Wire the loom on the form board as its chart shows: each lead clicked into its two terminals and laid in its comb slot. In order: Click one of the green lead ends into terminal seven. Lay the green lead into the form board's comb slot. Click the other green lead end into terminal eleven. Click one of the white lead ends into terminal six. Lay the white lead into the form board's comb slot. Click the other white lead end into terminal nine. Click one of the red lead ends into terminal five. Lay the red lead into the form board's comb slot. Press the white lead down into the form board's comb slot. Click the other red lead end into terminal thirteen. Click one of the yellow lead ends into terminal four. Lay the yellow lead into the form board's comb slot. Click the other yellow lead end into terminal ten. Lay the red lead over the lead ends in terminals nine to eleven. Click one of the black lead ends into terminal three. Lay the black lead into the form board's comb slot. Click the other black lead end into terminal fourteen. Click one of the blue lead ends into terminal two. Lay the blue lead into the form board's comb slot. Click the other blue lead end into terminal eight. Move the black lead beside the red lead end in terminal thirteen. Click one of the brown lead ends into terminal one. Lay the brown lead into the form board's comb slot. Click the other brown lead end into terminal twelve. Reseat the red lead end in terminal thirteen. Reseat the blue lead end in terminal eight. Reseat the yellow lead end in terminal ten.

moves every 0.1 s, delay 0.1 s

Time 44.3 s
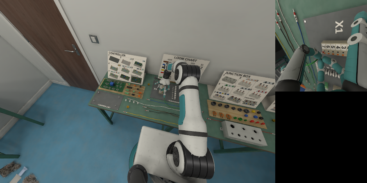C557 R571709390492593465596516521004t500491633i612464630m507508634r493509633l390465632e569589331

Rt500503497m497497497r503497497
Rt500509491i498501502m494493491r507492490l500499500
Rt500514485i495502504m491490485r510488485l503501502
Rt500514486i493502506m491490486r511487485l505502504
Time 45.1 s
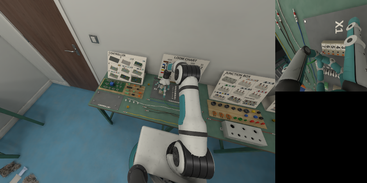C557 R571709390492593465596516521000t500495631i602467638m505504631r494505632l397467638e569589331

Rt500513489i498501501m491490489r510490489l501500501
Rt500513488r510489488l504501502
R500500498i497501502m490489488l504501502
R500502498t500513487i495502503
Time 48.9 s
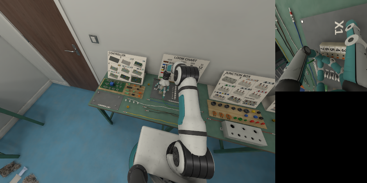C557 R571713390492593465596516521000t500495631i597468641m506505632r494506633l402468640e569591332

Rt500496500i508497494m500503499r501502499l493498495
Rt500491501i511496492m503507500r497506500l489497492
Rt500489501i511497491m504508500r496507500l489496491
Rt500491502i508498493l492497493
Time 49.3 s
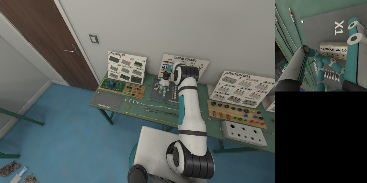C557 R571713390492593465596516521011t500487632i608465633m508510632r492511632l391465632e569591332

Rt500496501
Rl497499497
Rr500501500
R501496499
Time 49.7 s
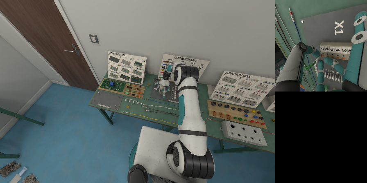C557 R571713390492593465596516521018t500483633i612464629m510513632r490513633l389464631e569591332

R501492499
R501487498
R500483498
R500485499
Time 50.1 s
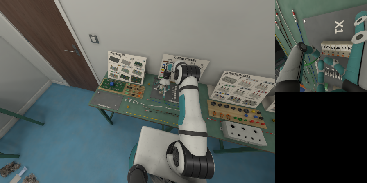C557 R571708390492593465596516521018t500483633i612464629m510513632r490514633l389464631e569588331

hold
hold
hold
R502503498
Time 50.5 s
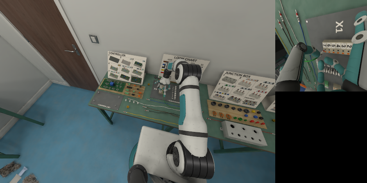C557 R571707390492593465596516521018t500483633i612464629m510513632r490514633l389464631e569587330

R502507498
R502506499
hold
hold
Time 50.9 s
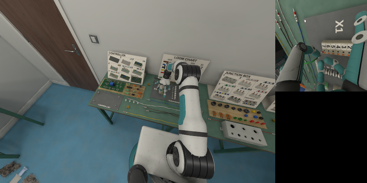C557 R572709390492593465596516521018t500483633i612464629m510513632r490514633l389464631e570589331

hold
Rt500504500m498498501r502497500l498500498
Rt500505500m497497501r503496500
Rt500505500m497496500r503496500
Rt500505500m497496500r503496500l498499498
Rt500505500m497495500r503496500
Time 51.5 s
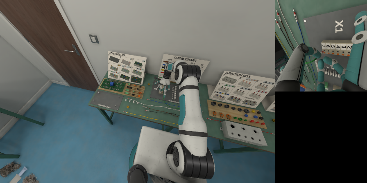C557 R572709390492593465596516521008t500489633i612464629m507510633r493510633l389464631e570589331

Rt500505500m496496500r503496500
Rt500505500m495495501r504495501
Rt500501499m498499498r502499498
Rt500507494i499500501m494493493r506494493l501500500
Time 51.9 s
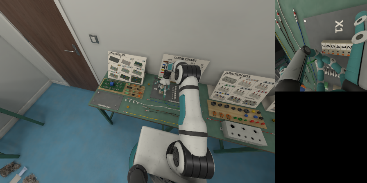C557 R572709390492593465596516521000t500493633i612464629m506506635r493506635l388464630e570588331

Rt500514488i497501503m490488487r510489487l503501503
Rt500517485i495502504m488486485r512486485l506502505
Ri494502505r512487486l506502505
Ri494502505l506502504
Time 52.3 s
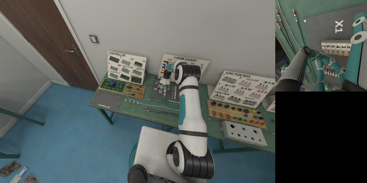C557 R572709390492593465596516521000t500495632i609465632m505505633r494504632l394465635e570588331

Ri494502505l506502504
Ri494502504l505502503
Ri494502504l507502504
Ri493502504l507502504
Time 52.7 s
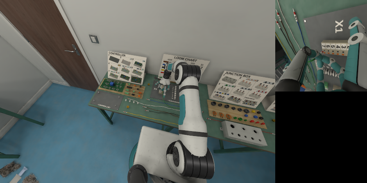C557 R572709390492593465596516521000t500495632i601467638m505505633r494504633l401468640e570588331

Ri494502504l507502504
Ri494502503l505502503
R501500498i495501503l504501502
R501503498i495501503
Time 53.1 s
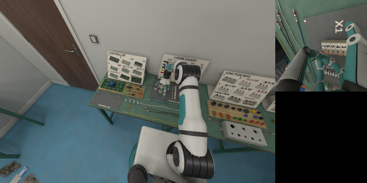C557 R572709390492593465596516521000t500495632i594470642m505505633r494504633l408470644e570589331

R501505498
R501506499t500514487i496501502m489488487r511489487l502501500
R501506499t500511491i496502502m491491491r509492491l503501501
R500505498t500507494i496502502m493493494r507494494l503501501
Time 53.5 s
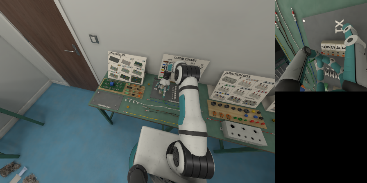C557 R572712390492593465596516521000t500495632i590471645m505505633r494504633l411471645e570591332

R500504498i498501501l501500501
R501503499i501500500l499500500
R501502500
R499500499
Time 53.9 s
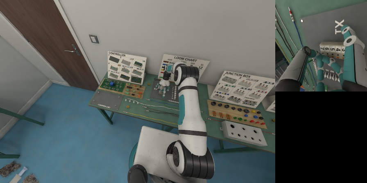C557 R572714390492593465596516521000t500495632i588472646m506505634r494505633l412471646e570592332

R499499497
R500499496
R502499497
R503499499t500509492m492492492r508493492l499500499
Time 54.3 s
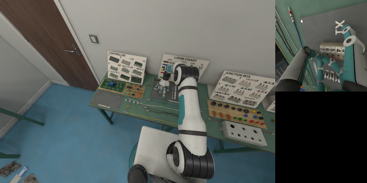C557 R571714390492593465596516521000t500495632i589471646m506505634r494505633l412471646e570591332

Rt500511490m491491490r509492490
Rt500512489m490489489r510490489
R499499499t500514487m489488487r510489487
Rt500515485m488487485r511488486
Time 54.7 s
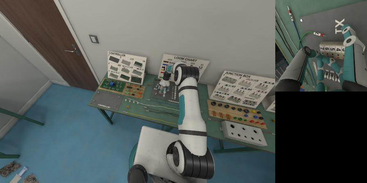C557 R572714390492593465596516521000t500495632i589471646m506505634r494504633l411471645e570592332

Rt500516485r512488486
R501499499m488487485
hold
hold
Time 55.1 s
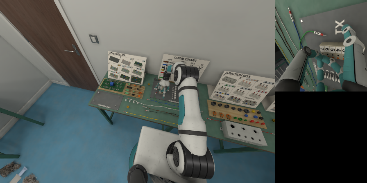C557 R572714390492593465596516521000t500495632i589471646m505505633r494504633l411471645e570592332

R501501499
R501502499
hold
R500500499
